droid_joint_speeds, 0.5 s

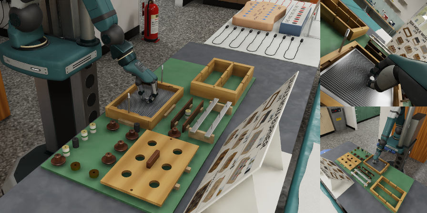R joints -91 24 129 -11 3, 39 482 43, -3 1 -100, 3 100 1, 7, tips 15 35 124, 24 57 126, 6 57 125. Torso joints 529. Base. Camera 960 985 664, -76 -37 -53, -46 89 3

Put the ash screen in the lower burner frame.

[0.00, 0.02, 0.00, -0.01, 0.00, 0.85, -0.003, -0.041, 0.010, 0.005, 0.027, 0.006, 0.001, 0.025, 0.008, 0.000, 0.000, 0.000, 0.000]
